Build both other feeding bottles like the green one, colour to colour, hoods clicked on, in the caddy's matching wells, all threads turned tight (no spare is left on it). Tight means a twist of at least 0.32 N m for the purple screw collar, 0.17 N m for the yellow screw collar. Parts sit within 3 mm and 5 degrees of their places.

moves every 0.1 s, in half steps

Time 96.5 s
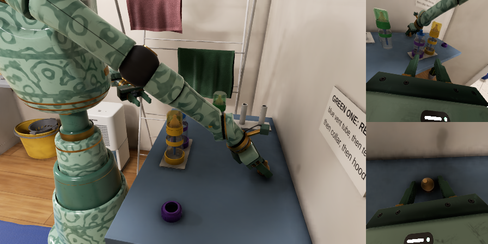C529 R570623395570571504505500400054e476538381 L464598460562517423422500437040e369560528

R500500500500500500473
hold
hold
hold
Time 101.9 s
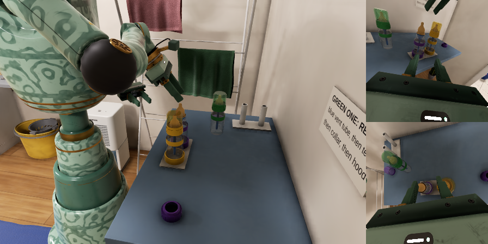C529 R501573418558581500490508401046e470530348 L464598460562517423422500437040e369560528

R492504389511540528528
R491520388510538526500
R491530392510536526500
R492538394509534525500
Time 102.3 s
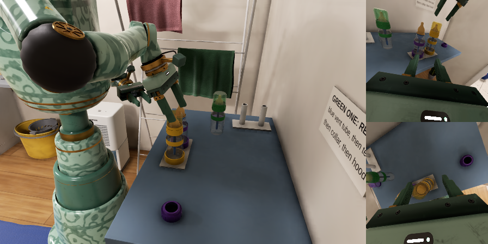C529 R499577395541591494462511408074e459522330 L464598460562517423422500437040e369560528

R492544398508532523500
R492550401509530520500
R492554405510530522500
R493558407510530522500
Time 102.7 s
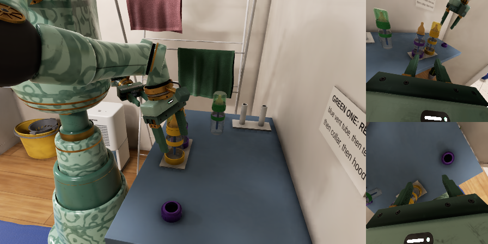C529 R498589374524597494440510420074e447516320 L464598460562517423422500437040e369560528

R492564414508532523500
R491570420509534525500
R492576431510532522500
R494578446508528518500
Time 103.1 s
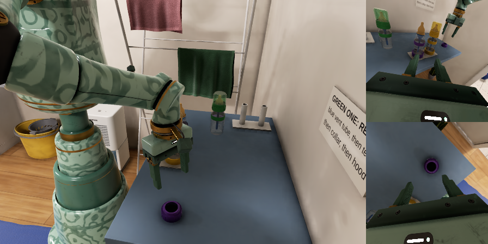C529 R496604357506600498422504437074e442516318 L464598460562517423422500437040e369560528

R495568464506520515500
R496548481503512510500
R497528495500506504500
hold
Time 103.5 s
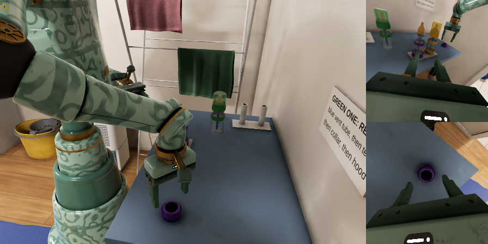C529 R495614354500600500417500444074e444520320 L464598460562517423422500437040e369560528

hold
R500500500500500500500
R500500500
hold
R502504499
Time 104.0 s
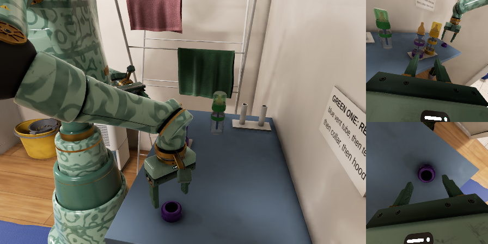C529 R495614354500600500417500444074e444521320 L464598460562517423422500437040e369560528

R503514498
R503530498
R502548496
R502550499
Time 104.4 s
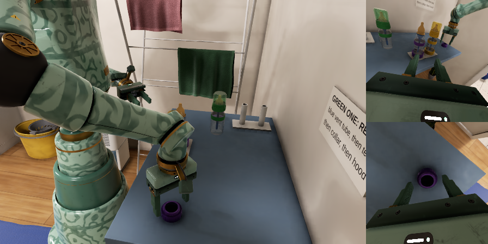C529 R496622353499600500417499444074e445524323 L464598460562517423422500437040e369560528

R500538500
R500522500
R500508500
R500500500
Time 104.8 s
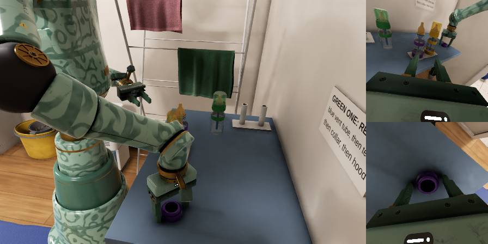C529 R496626353500600500417500444074e446527325 L464598460562517423422500437040e369560528

hold
hold
R500500500500500500473
hold
hold
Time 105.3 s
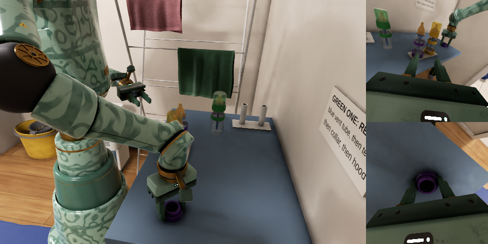C529 R496626353500600500417500444052e446527325 L464598460562517423422500437040e369560528

hold
R498492501
R498482501500500500494
R500476500
R500472500
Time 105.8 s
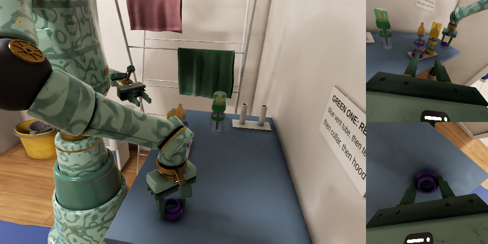C529 R496623353500600500417500444052e445526324 L464598460562517423422500437040e369560528

R500478500
hold
R500498500
hold
hold
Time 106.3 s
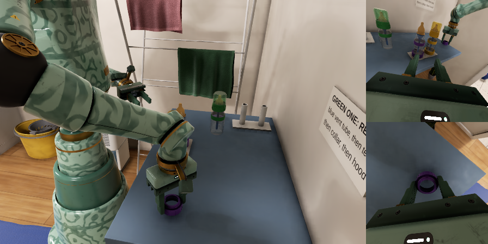C529 R496620353500600500417500444052e445524323 L464598460562517423422500437040e369560528

B502499505
B508498519
B515496537
B520495549
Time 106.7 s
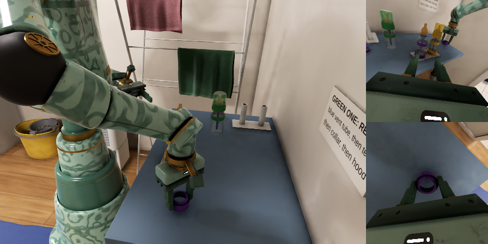C529 R504620358500600500420500440052e455524325 L466598463566517427426500433040e368560526

B520495550
B516496541
B509498522
hold
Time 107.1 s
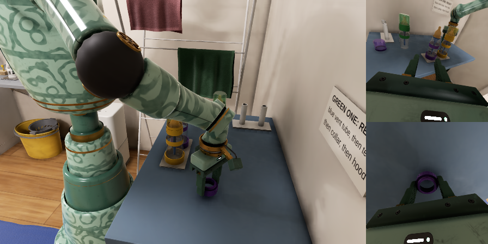C529 R521620370499600500428499431052e476524331 L471598470574517435434500425040e366560521

hold
hold
hold
hold
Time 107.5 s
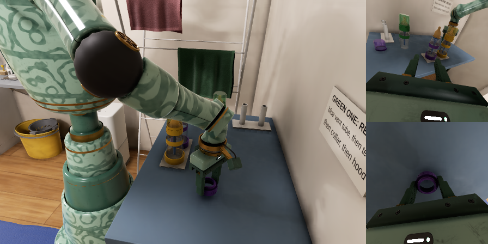C529 R521620370500600500428500431052e475524331 L471598470574517435434500425040e366560521

hold
hold
R500484500
R500466500500498500500 L502500499500502500536
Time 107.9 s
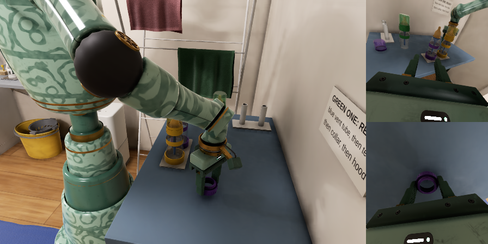C529 R521619370500600500428500431052e475524331 L471598470574517435434500425040e366560521

R499436503500492500500 L508502491501508502500
R497414506500482500500 L517506477503516501500
R493400520501458502500 L535510457503526501500
R487400537501436502500 L555516439504532502500
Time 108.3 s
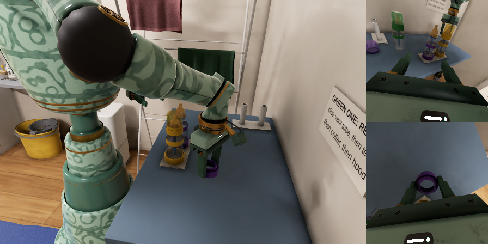C529 R520603372500600500440500420052e474516326 L475599465566518427426500433076e374563525

R482408557501416502500 L567520427504532502500
R478420570501404502500 L570522425504532502500
R473432582501398502500 L568524426505530504500
R469442591501398502500 L563524434505526504500
